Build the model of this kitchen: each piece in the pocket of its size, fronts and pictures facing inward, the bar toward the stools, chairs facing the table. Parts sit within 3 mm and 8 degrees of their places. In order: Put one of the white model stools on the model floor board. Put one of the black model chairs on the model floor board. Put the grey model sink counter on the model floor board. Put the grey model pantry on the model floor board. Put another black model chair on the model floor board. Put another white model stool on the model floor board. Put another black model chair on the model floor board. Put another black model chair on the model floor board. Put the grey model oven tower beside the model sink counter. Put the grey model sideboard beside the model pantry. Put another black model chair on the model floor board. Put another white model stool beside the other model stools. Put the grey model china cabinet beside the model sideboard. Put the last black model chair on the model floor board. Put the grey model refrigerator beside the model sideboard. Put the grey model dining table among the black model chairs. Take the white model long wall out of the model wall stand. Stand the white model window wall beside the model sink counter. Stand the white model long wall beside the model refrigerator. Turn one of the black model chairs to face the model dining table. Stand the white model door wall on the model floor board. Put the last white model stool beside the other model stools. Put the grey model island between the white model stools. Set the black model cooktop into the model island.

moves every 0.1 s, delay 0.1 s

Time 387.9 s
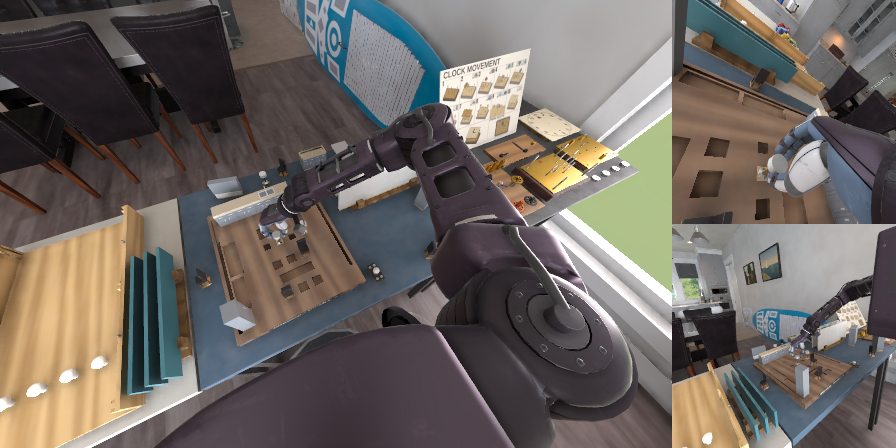C558 R456640327497600495400497506024t512521604i519558606m505558605r491536547l482535543e537561328 E475558

Ri500502500r500499505l500498504
R500494499r500499503l500499503
R500483499r500500502l500500502
R499477499r500500502l501500501
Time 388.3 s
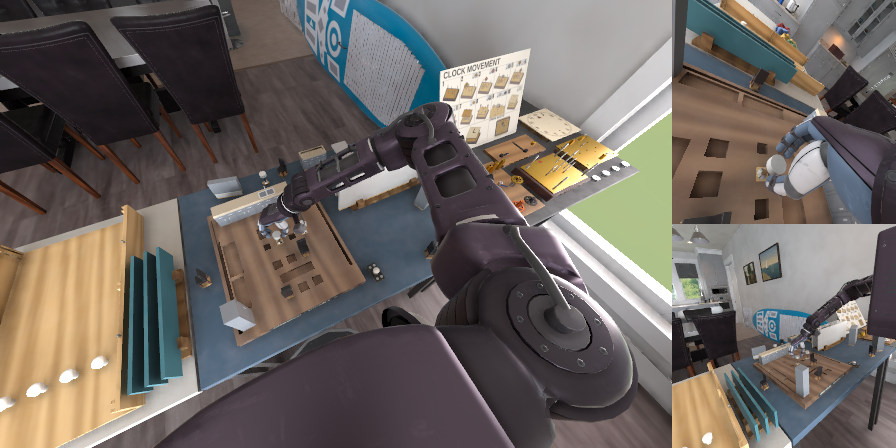C558 R457639327497600495400497507031t513518604i520561606m505561605r491534551l481533547e537561328 E475558

R499481499l501500501
R499489498r500500502l500500501
R500495498r500500502l500500501
R500498499l500500501
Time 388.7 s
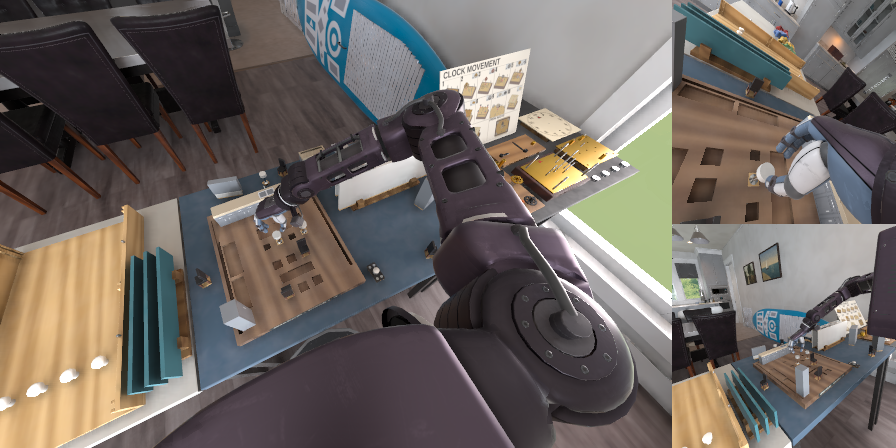C558 R456632327497600495400497506031t513517604i520561606m505561605r492534553l482533548e539556329 E475558

Rr500500502l500500501
Rl500500501
R499498499l500500501e499497500
R499494499e499492500
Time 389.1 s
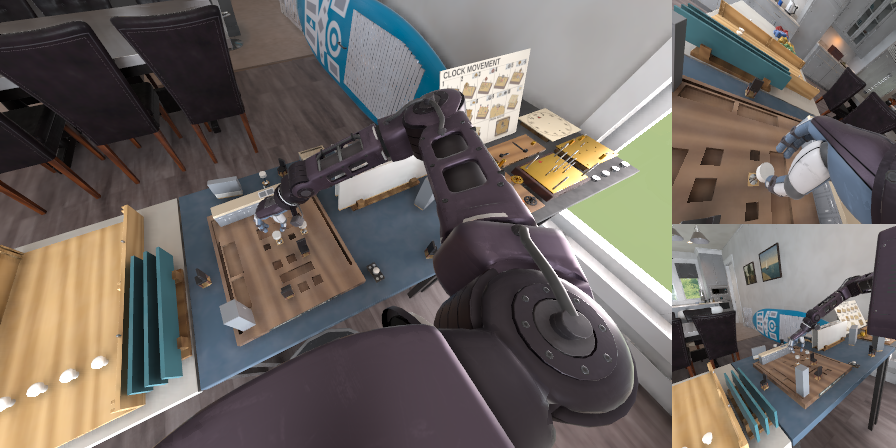C558 R456632327497600495400497507031t513517604i520561606m505561605r492534556l482533549e539556329 E475558

R500487499l501500501e500485500
R500480499e500478500
R500473499e500473500
R499470498e501472500
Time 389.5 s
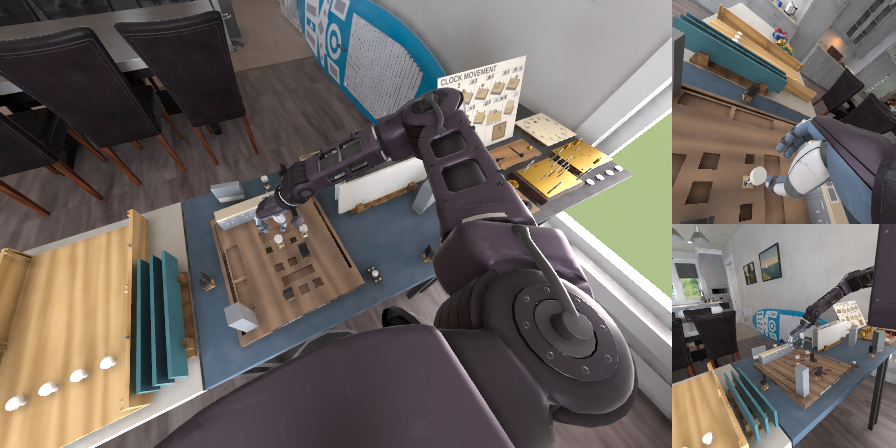C558 R456632327497600495400497506031t513517604i520561606m505561605r492534556l482533550e539557329 E475558

R499471498e502473500
R500474499e501475500
R500477499e501477500
R500478499e500478500
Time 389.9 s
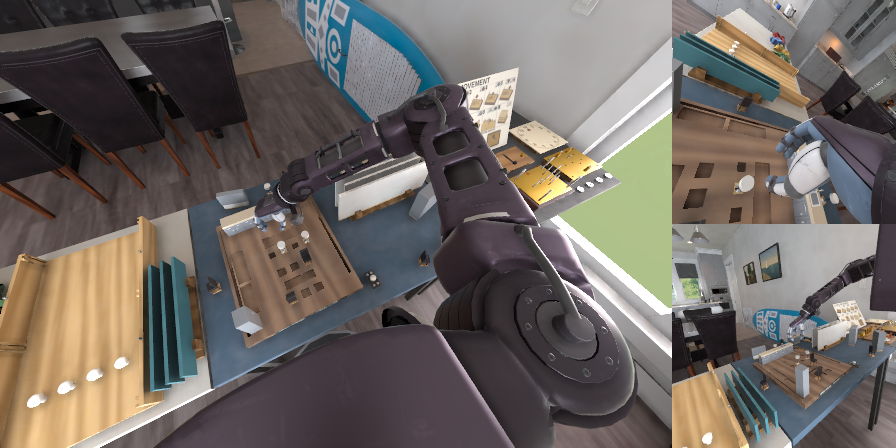C558 R456630327497600495400497506031t513517604i520561606m505561605r492534556l482533550e539556329 E475558

R499479499e500478500
R499478499e500478500
R499482499e500481500
R500488499e499486500
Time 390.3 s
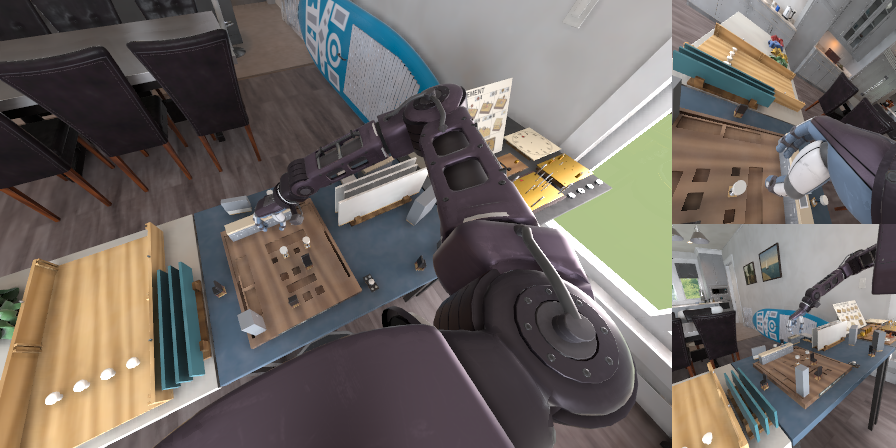C558 R456630327497600495400497506031t513517604i520561606m505561605r492534556l482533550e539555329 E475558

hold
hold
hold
hold
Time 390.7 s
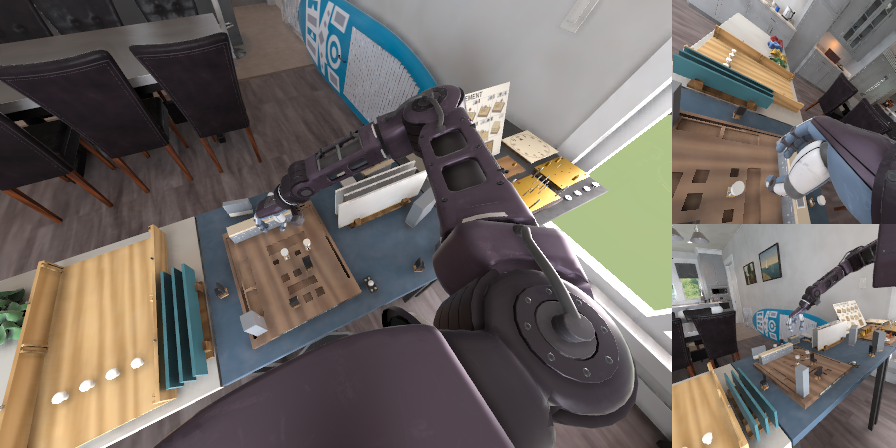C558 R457631327497600495400497506031t513517604i520561606m505561605r492534556l482533550e538555329 E475558

R508500505500507500500
R519502512500515500500
R531504519501523500500
R539504523501528500500
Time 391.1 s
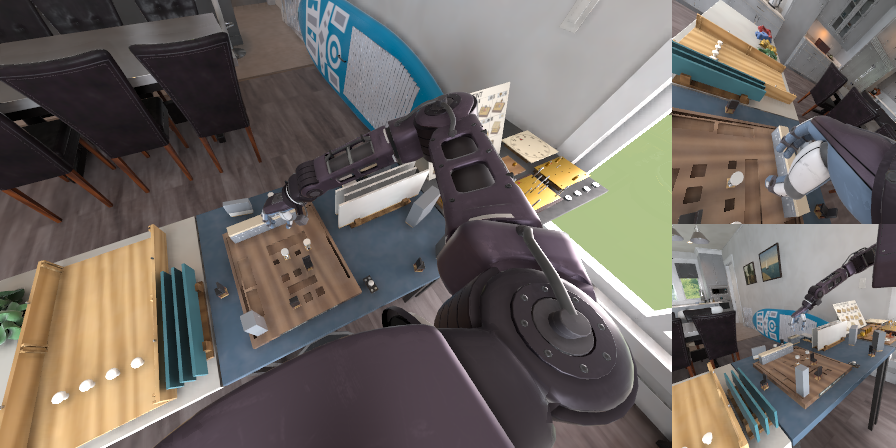C558 R462632331496600495402497521031t513517604i519561606m505561605r492534556l482533550e544557328 E475558

R544505525501530501500
R546505525501531500500
R547506523501531500500
R549506522501531500500e533506482
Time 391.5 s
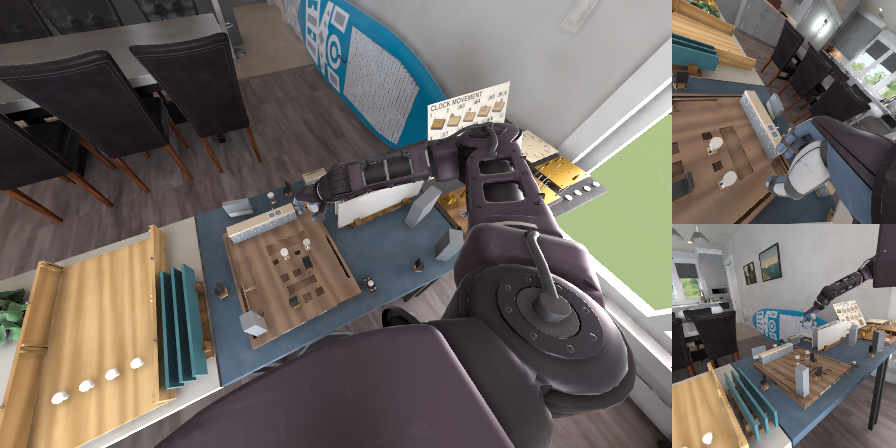C558 R481634342494600498421497561031t513517604i519561606m505561605r492534556l482533550e562565322 E475558

R552506521501531499500e530501483
R553505519501531499500e527500483
R554506516501530499500e526499483
R556506515501531499500
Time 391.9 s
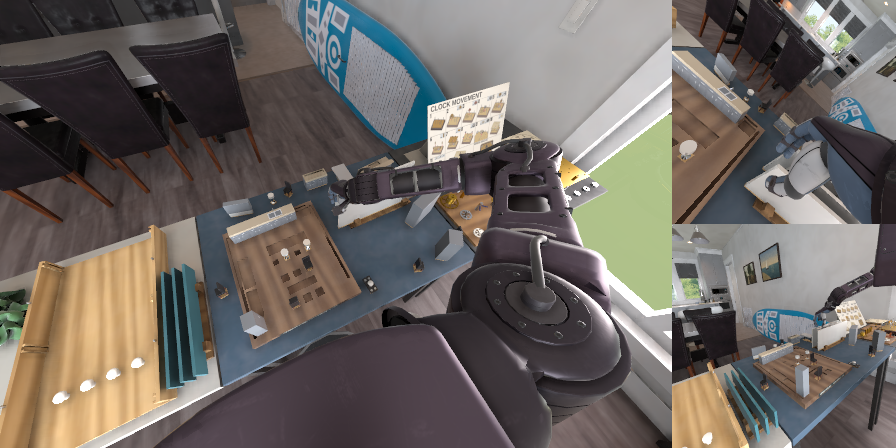C558 R503638351495600502456496590031t513517605i519561606m505561605r492534556l482533550e575567314 E475558

R556506513501531499500
R556505511501530499500
R557505508501530499500
R558506506500530499500
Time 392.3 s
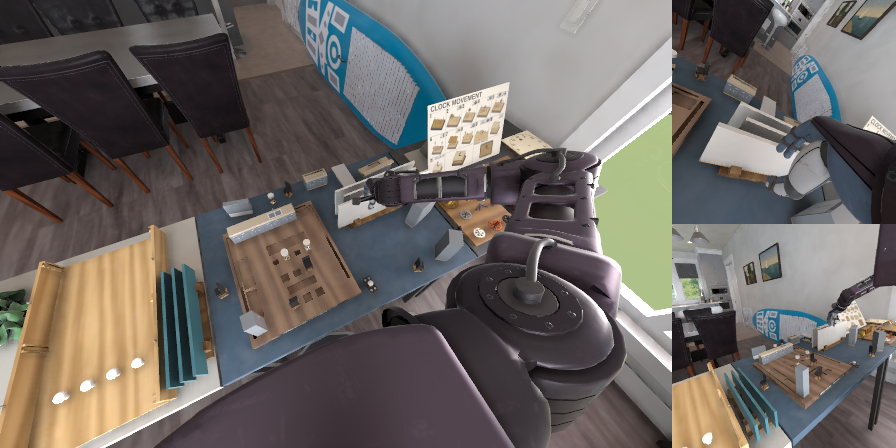C558 R528640357497600505500495600031t513517605i519561606m505561605r492534556l482533550e584566307 E475558

R558506504500530499500
R558505501500530499500
R557505499500530499500
R558506497500531499500
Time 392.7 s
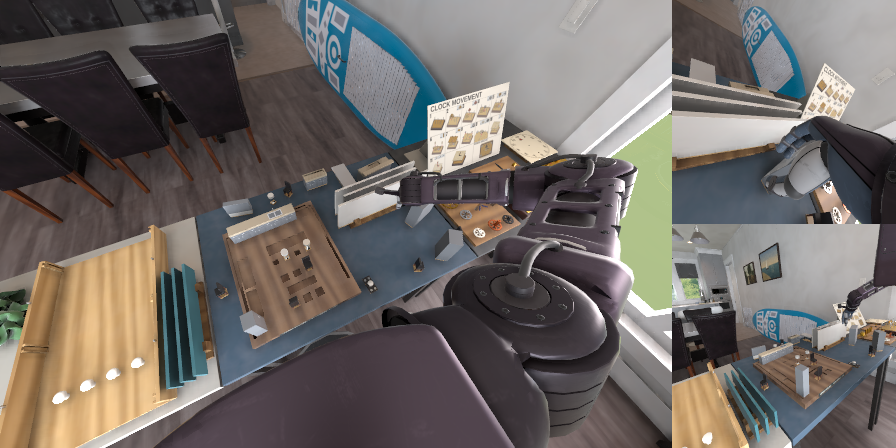C558 R553643358500600506543495590031t513517605i519561606m505561605r492534556l482533550e590564302 E475558

R558506495500531498500
R557505492500531498500e506494494
R556505490500531499500e505494495
R553506489500530499500e504495496
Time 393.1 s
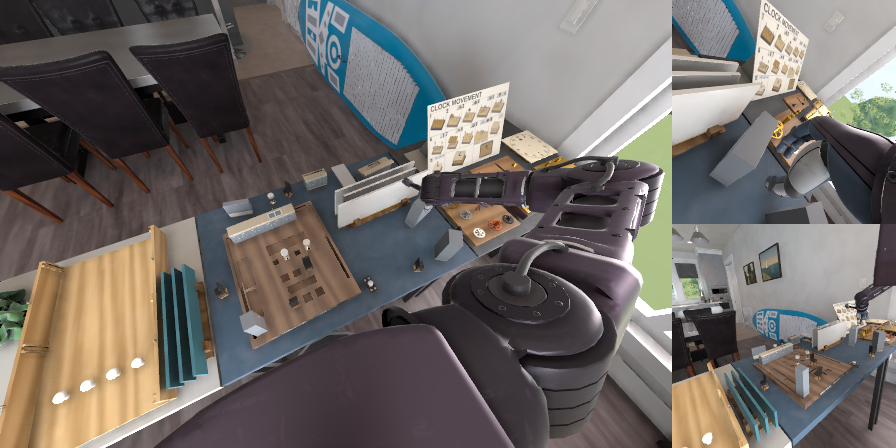C558 R579645356504600505579494561031t513517605i519561606m505561605r492534556l482533550e594562298 E475558

R552509486499530499500
R550511486499530499500
R542519486499526499500
R532525488500521499500
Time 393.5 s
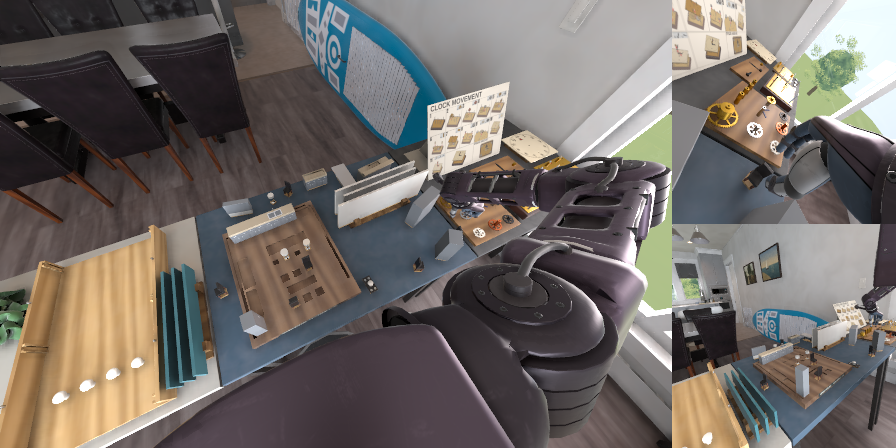C558 R601650350506600502598494521031t513517605i519561606m505561605r492534556l482533550e594562297 E475558

R519527492500513499500
R509524496500506499500
R502514498
hold
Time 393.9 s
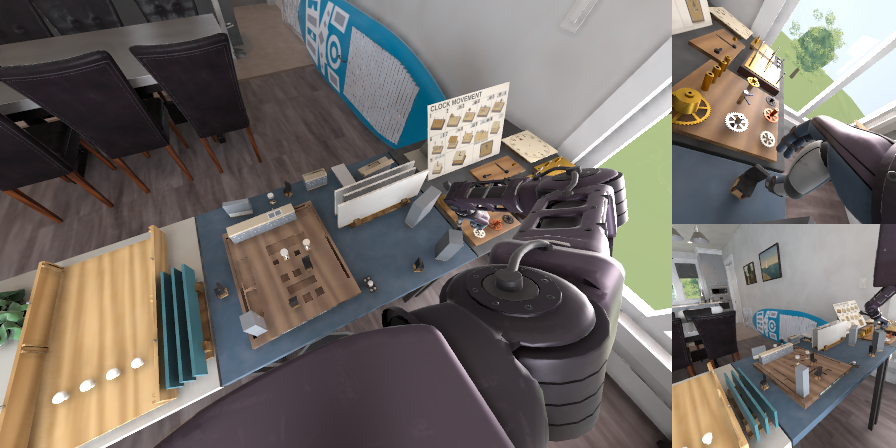C558 R609661347507600500600493505031t513517605i519561606m505561605r492534556l482533550e591568300 E475558

R499499499500500500500
R499499500
hold
hold
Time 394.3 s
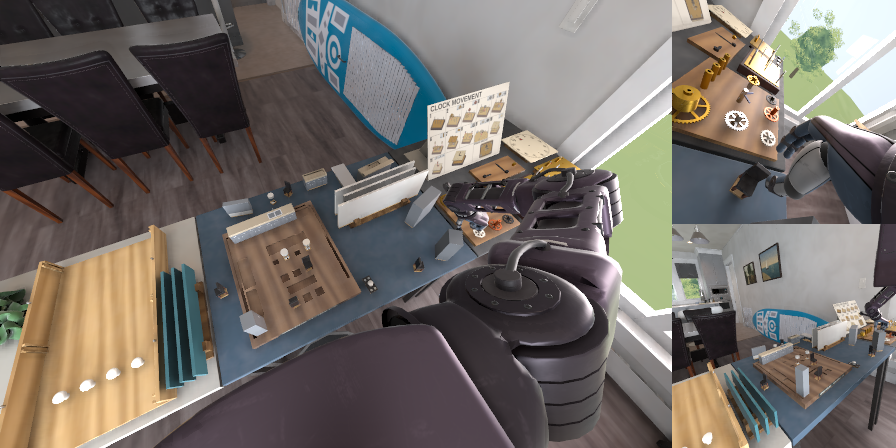C558 R609661347507600500600493504031t513517605i519561606m505561605r492534556l482533550e590569300 E475558

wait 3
R498499499
hold
R499499500
hold
hold
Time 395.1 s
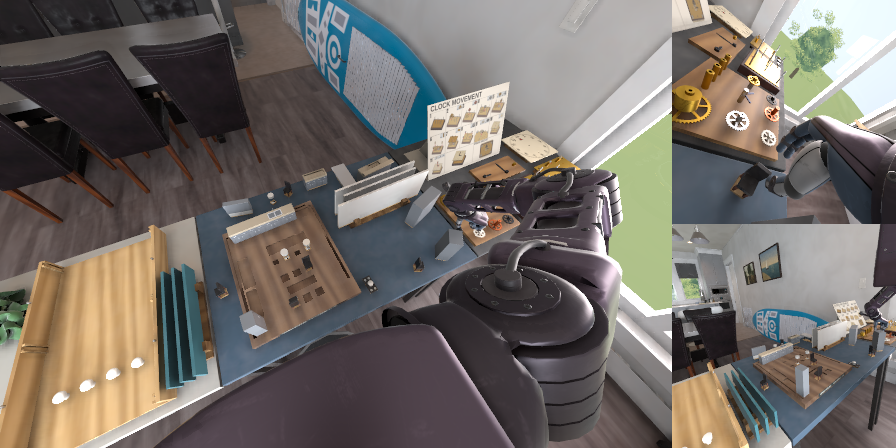C558 R608661347507600500600493505031t513517605i519561606m505561605r492534556l482533550e590569300 E475558

R499512500t500505500i500494500m500495500
R500524501500499500500
R500525501t500505500
R499519500m500499500
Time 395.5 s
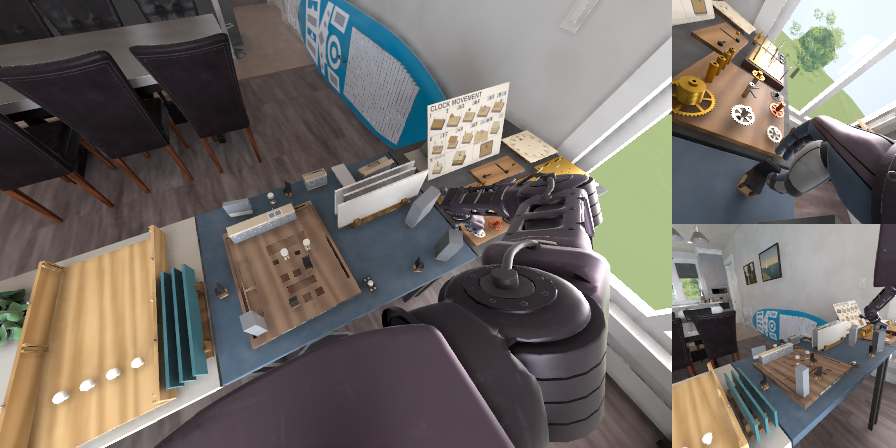C558 R609668348506600500600494505023t513521605i520556606m505557605r492534556l482533550e587573302 E475558

R499511499t500507498i500496499m500497499r500500499l500500499
Rt500502500i500498500m500499500l500499500
Rt501506498i500496499m500496499r500500498l500500499
Rt500500501i500500499m500500501r500500501l500500501
Rt500502501i500495500m500496501r500500501
